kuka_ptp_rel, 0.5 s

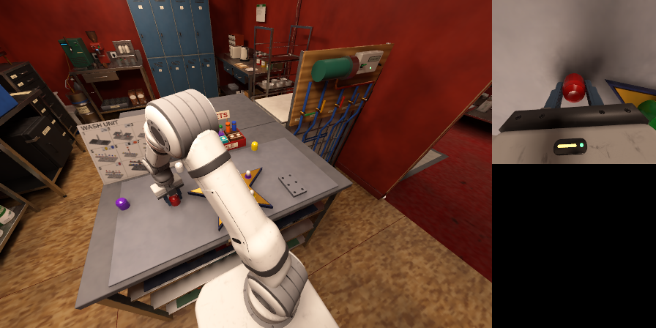R joints -24 31 107 0 42 7, 528 211 913, 0 0 -100, 30 -96 0, 42. Torso joints 492. Base. Camera -2 114 1529, 66 -32 -68, -44 -90 0

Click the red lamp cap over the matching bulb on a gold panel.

PTP_REL {A1 0.67, A2 -2.33, A3 -0.53, A4 0.00, A5 2.91, A6 -0.67}
GRIP(29.3)
